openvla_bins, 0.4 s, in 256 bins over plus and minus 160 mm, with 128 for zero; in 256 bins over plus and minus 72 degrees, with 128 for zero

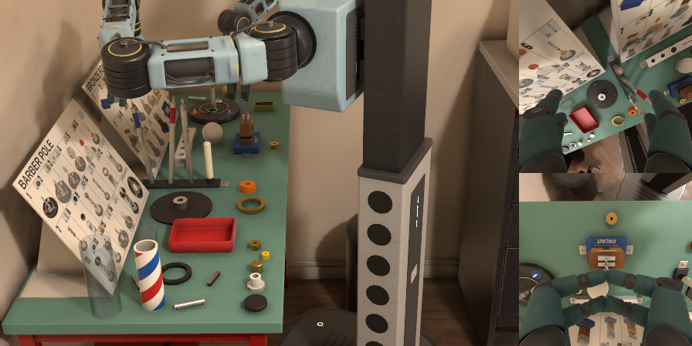R -54 -192 2026, 5 88 47, -5 47 -88, 0, tips 19 -6 109, 19 8 110, -19 7 108, -19 -5 108. L -288 -193 1733, 5 88 47, 54 -42 73, 112, tips 19 66 131, 19 -66 131, -19 -66 131, -19 66 131. Base. Camera 906, -5 -88 -47

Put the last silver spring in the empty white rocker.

129 143 136 128 128 128 0 128 128 128 128 128 128 128 128 128 128 128 128 128 128 128 128 128 128 255 128 128 128 128 128 128 128 128 128 128 128 128 128 128 128
